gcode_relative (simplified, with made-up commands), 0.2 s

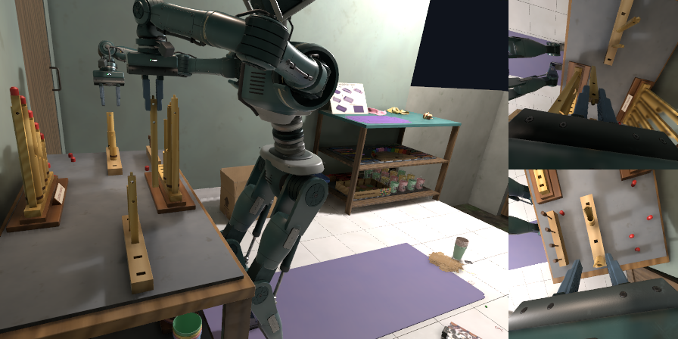R 545 -409 231, 0 35 -94, 100 1 0, 43. L 456 174 318, 0 1 -100, 100 2 0, 15. Base. Camera 563 1011 456, -40 -85 -33, -91 40 8

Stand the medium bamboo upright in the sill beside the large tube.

T1 G91 G1 X2.8 Y-7.6 Z-10.6
T2 G91 G1 X-1.6 Y-49.2 Z2.1 A0.0 B0.0 C0.0 S0.4
